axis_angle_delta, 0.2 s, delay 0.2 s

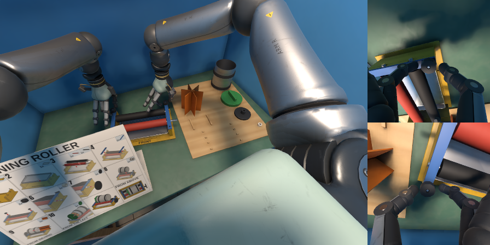R 604 -171 921, -2 4 -100, -13 99 4, 35, tips 0 -27 145, 23 103 129, 0 25 146, -23 100 132. L 671 78 921, -5 3 -100, 82 -56 -6, 35, tips 0 27 145, 23 -103 129, 0 -26 147, -23 -101 131. Base. Head -27 54. Camera 122 -34 1414, 53 -27 -81, -45 -89 0

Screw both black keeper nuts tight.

right position: -0.1 0.0 0.0; rotation: 0.00 -0.01 1.00 43.4; gripper: 3.5; thumb: 0.0 0.1 0.0; index: 0.0 0.0 0.0; middle: 0.0 0.0 0.0; ring: 0.0 0.3 -0.2
left position: 0.1 0.1 -0.1; rotation: 0.00 0.00 1.00 43.8; thumb: 0.0 0.0 0.0; index: 0.0 0.0 0.0; middle: 0.0 -0.1 -0.1; ring: 0.0 -0.2 -0.2
base: 0.0 0.0 0.0
